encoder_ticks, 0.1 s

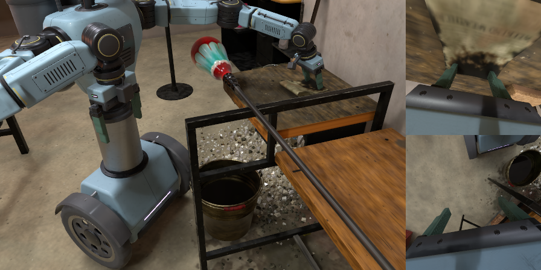R joints 89 64 -70 128 -78 106 -114, 330 -268 800, 0 0 -100, 0 100 0, 110. L joints 84 44 -96 50 75 -69 63, 610 490 635, 21 26 -94, -78 63 0, 70. Torso joints 16. Camera 872 -758 1230, -44 70 -56, 86 50 -6
3061,2774,1256,3505,1161,3249,749,110,3001,2545,959,2621,2903,1259,2759,70,16

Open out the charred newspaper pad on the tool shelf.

3062,2773,1256,3504,1161,3250,749,110,2997,2546,959,2622,2904,1264,2760,70,16
